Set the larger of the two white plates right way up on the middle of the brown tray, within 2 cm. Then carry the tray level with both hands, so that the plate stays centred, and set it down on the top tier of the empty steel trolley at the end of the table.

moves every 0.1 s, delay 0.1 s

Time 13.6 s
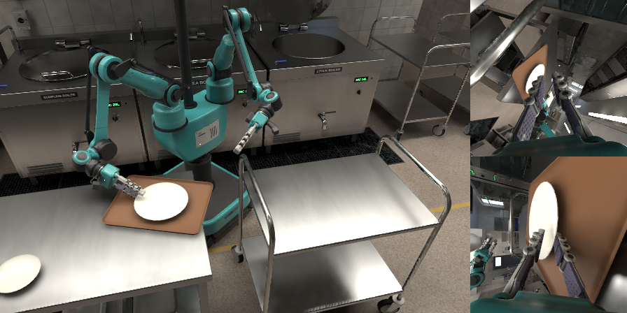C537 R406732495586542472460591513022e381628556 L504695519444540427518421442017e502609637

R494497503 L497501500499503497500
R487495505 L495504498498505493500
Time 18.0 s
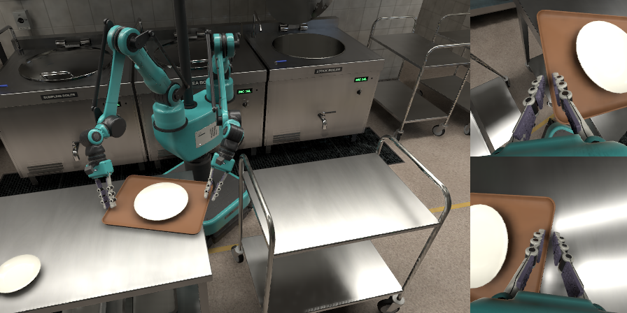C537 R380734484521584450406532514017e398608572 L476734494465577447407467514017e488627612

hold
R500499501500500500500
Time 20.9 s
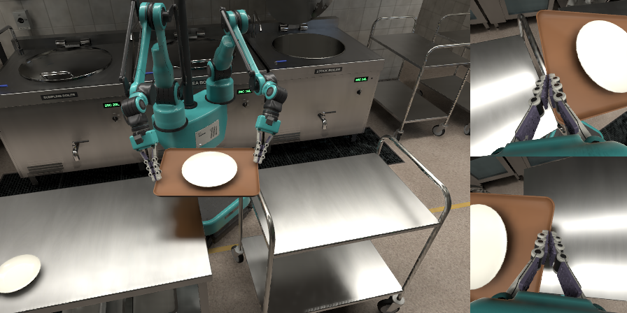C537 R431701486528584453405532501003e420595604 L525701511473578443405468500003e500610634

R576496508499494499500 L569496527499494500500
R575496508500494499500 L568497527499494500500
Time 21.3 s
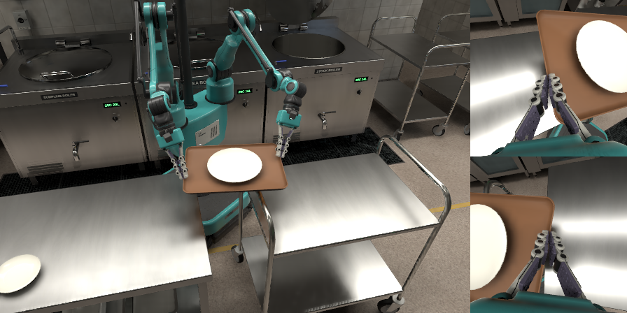C537 R459701488531584455405531493003e423595604 L550700520478578441406468493003e509611638

R576497508500493498500 L568498526500493500500
R575497509500493498500 L567498526499494500500
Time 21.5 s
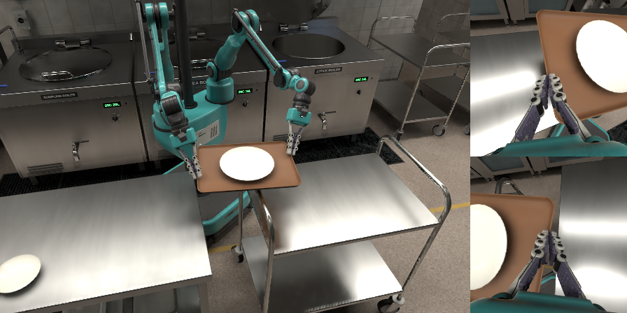C537 R468701489532584456405531491003e423595603 L558700523479578441406468491003e511611638

R575497509500493498500 L567498526499494500500
R575496509500493499500 L566498526499494500500
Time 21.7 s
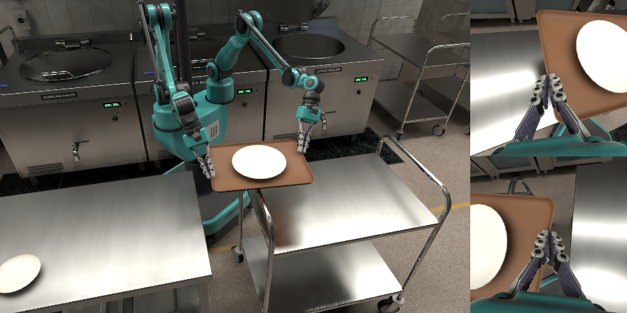C537 R480701489534584457406532488003e425595601 L569700527481578440406468488003e515613639

R576496508500493499500 L566497526499493500500
R575497508500494499500 L566498525500493500500
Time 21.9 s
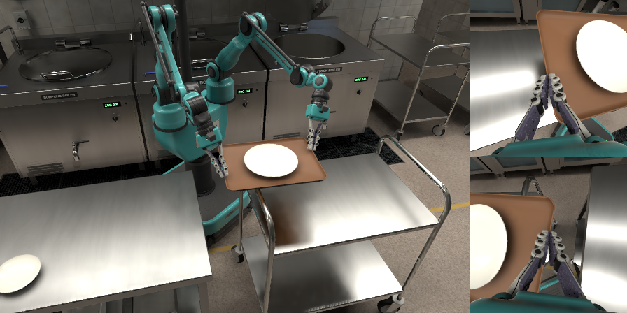C537 R492701490536583458407532484003e428596598 L580700531483578439407468485003e519614640

R575500509501494499500 L566502525500494500500
R574505509500494499500 L565506524499494500500
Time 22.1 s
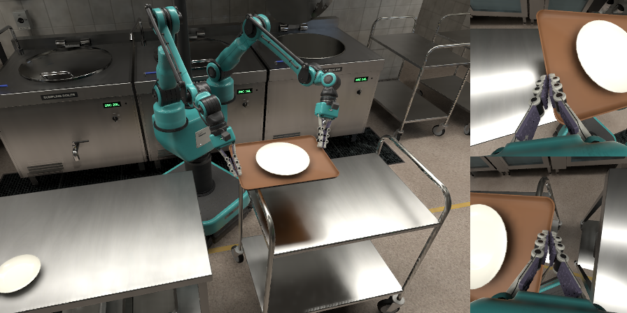C537 R504701491537584459407532481003e432597595 L591700535485578439407468481003e524617641

R572513509500494499500 L563514524499494500500
R569520509500494499500 L560522522499495500500
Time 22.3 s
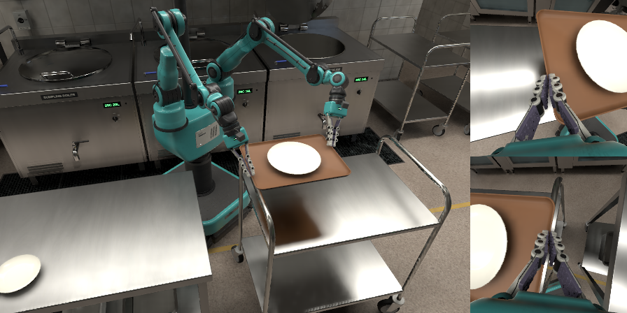C537 R516702492538584461408532478003e437598591 L601702538487578439408468478003e528620641

R563529508500495499500 L555531520499495500500
R557537508501496499500 L550538518499496500500
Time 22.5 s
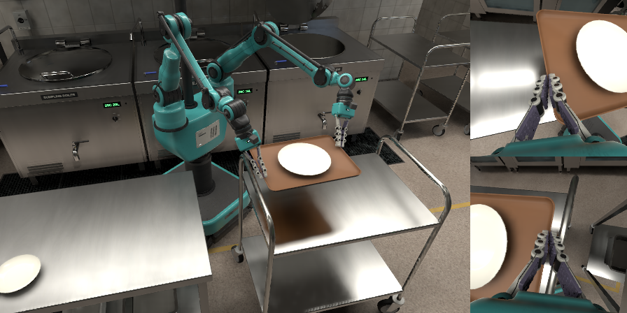C537 R527706493540583462409532475003e442601587 L611706542489578438409468476003e534625641

R550543508501497499500 L544544515499496500500
R545547508501497499500 L540548513
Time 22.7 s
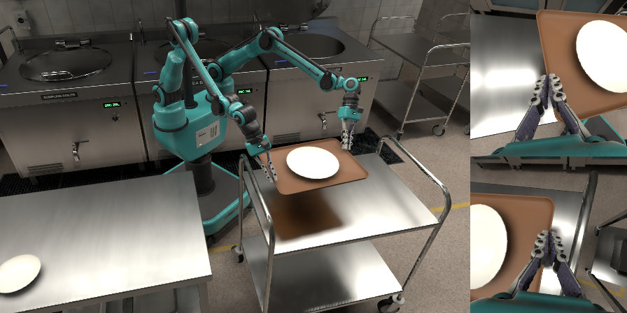C537 R537713494541583462409532474003e449604583 L619712544490578438409468474003e539630641

R541549507 L537551512500497500500
R539550507500497500500 L535552512
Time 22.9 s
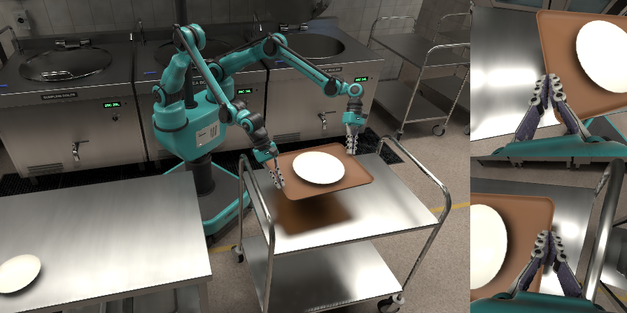C537 R544721495541583463410533472003e456609579 L626720546491578438409468473003e544637640

R534550506 L530552510500498500500
R528547506500498500500 L525550509499498500500
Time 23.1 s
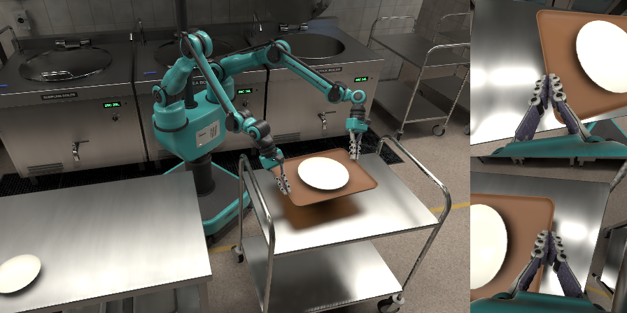C537 R551730496542583464410533471003e462614575 L632729548492578438410468471003e549645640

R518540504 L516542506
R510532503 L509534504
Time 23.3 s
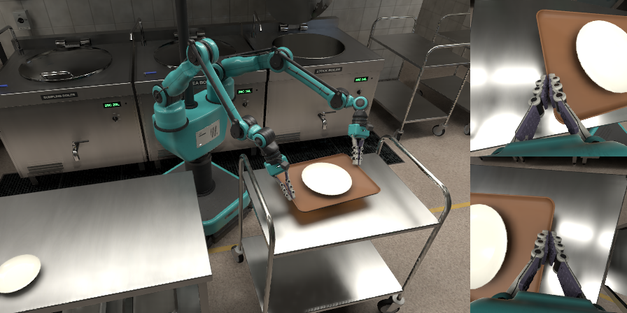C537 R555738496542583464410532470003e468620572 L636737549492578437410467471003e552653639

R504523502 L503524502
R501515501 L500516501
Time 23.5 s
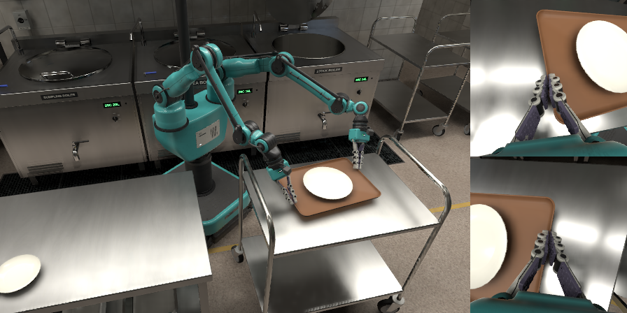C537 R557744497542583464410532470003e472626569 L638744550492577437410467471003e555660639

R499508501 L499508500
hold
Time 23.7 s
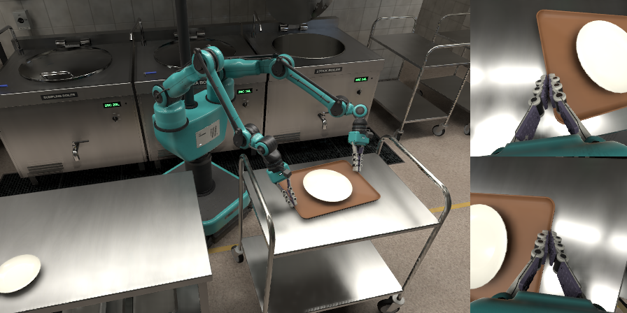C537 R557746496542583464410532470003e473627569 L638746550493577437410467470003e555661639

L498499500
hold
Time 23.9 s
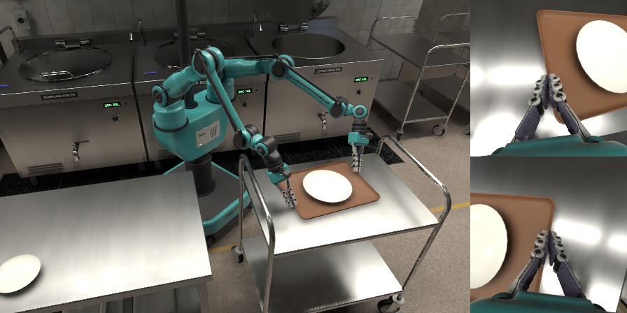C537 R557747497542583464410532470003e473628568 L638747550493577437410468470003e555662639

hold
R499497500500500499500 L499497501
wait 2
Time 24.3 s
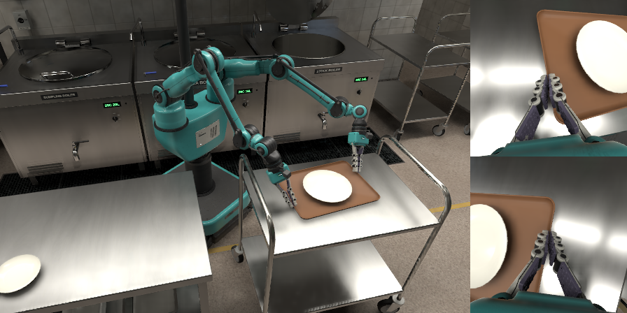C537 R557747497542583464410533470003e473628568 L638747550493577437410468470003e555662639

hold
R499497501
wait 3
R499497501500500499511 L499497501500500500511
R499498500500500500500 L499498500
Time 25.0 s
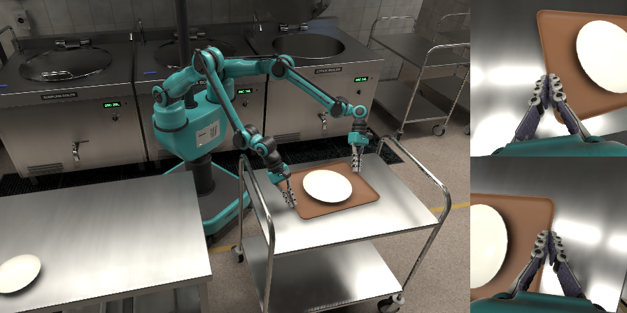C537 R557747497543583464411533470003e473627568 L638747550493577437410467471003e555662639

hold
hold
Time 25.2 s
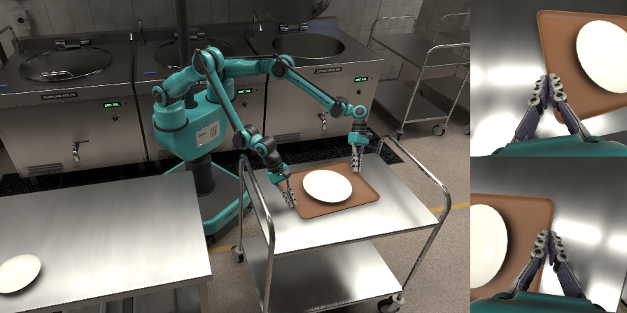C537 R557747497543583464411533470005e473628568 L638747550493577437410467471010e555662639

hold
R498496501 L499495503
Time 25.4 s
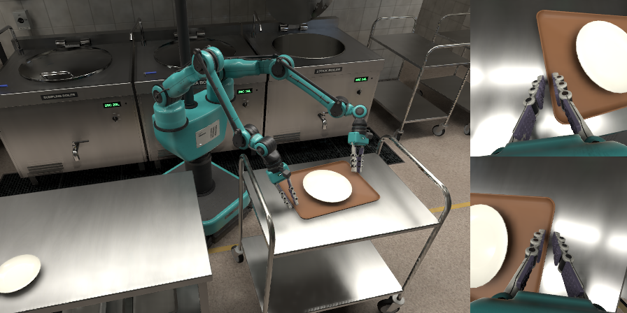C537 R557747497543583464411533470017e473627568 L638747550493577437410467471017e555662639

R495490504500500501500 L499490506
R491480508 L499480512
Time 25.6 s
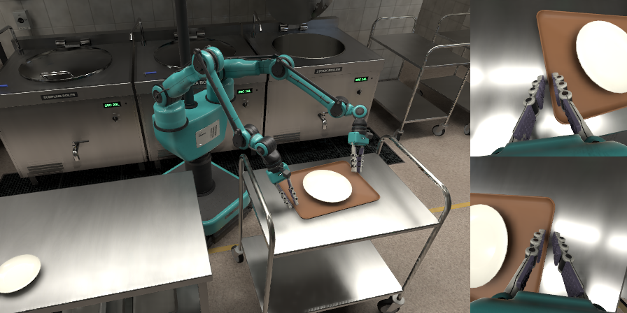C537 R557747497543583464410533470017e473627568 L638746550493577437410467471017e555662639

R486469511 L497470517
R483460514 L493461520
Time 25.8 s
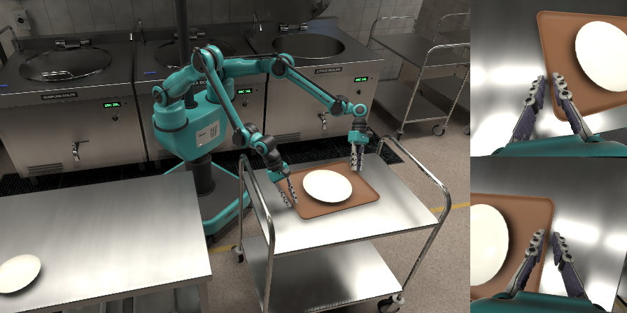C537 R556745498542583464410532470017e472625570 L638745551493577437410467470017e555660640

R480453516 L489454522
R479452517 L486452521
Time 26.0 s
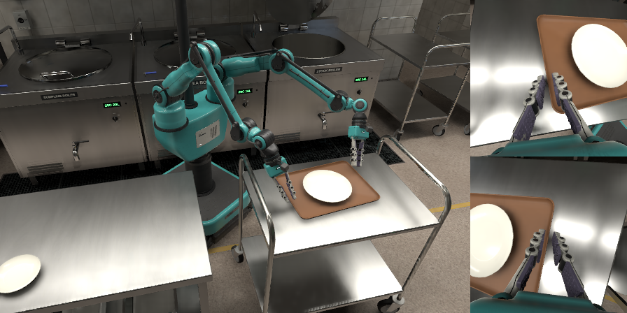C537 R554739500542584464410532470017e469621572 L638739554493577437410467470017e554654641

R479453517 L486453520
R482460514 L487460517
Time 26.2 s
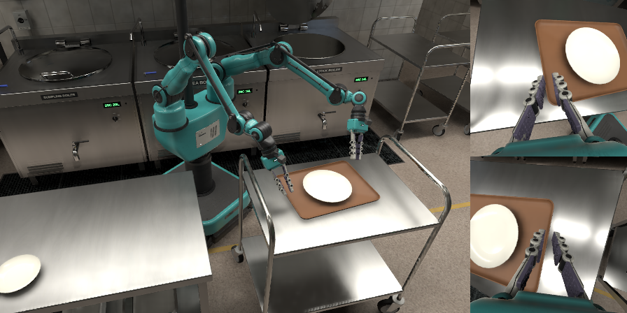C537 R550731502542584464410532470017e464615576 L636732558493577437410467470017e552646644

R486468511 L490468513
R491479507 L493478508
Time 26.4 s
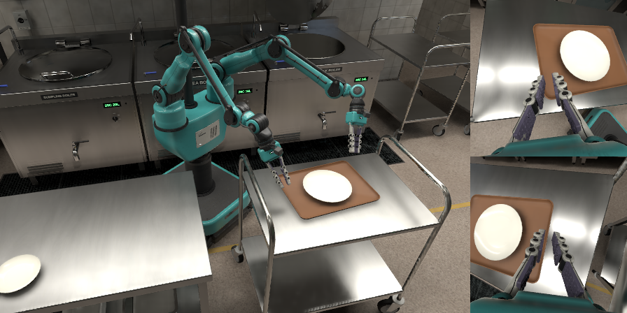C537 R547724505542584464410532470017e459610580 L634725561493577437410468470017e549640646

R495488504
L498494502
